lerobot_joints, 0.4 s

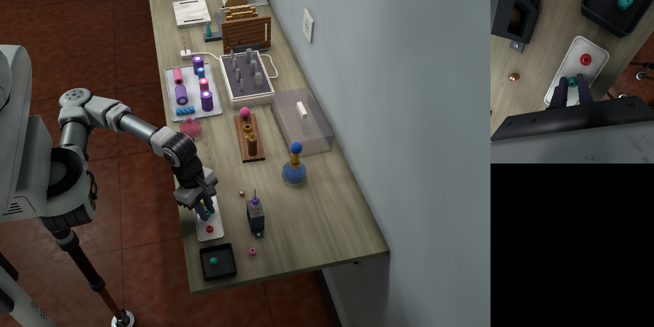R joints -95 83 89 146 94 81 -3, 538 61 26, 18 -19 -97, -75 -67 -1, 19. Torso joints 566. Camera 521 -637 1020, 12 64 -76, 98 -21 -3
{"j1.pos": -94.7, "j2.pos": 83.3, "j3.pos": 88.9, "j4.pos": 146.0, "j5.pos": 94.1, "j6.pos": 81.1, "j7.pos": -2.7, "grip.pos": 18, "t1.pos": 566.1}

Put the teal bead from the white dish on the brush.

{"j1.pos": -92.1, "j2.pos": 88.5, "j3.pos": 74.7, "j4.pos": 146.1, "j5.pos": 83.9, "j6.pos": 85.0, "j7.pos": -18.6, "grip.pos": 12, "t1.pos": 565.5}
